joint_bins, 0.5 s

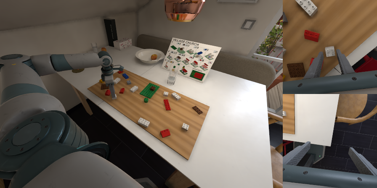R joints 136 60 -106 124 -58 98 -117, 420 -310 331, 0 0 -100, 0 -100 0, 128. L joints 94 89 -101 114 87 -83 -12, 430 557 54, 0 0 -100, -60 -80 0, 44. Torso joints 594. Base. Head 38 43. Camera 118 52 574, 57 45 -69, 62 -78 0

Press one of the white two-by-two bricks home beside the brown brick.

128 128 128 128 128 128 128 255 120 127 123 127 123 139 129 87 128 128 128 128 128 128
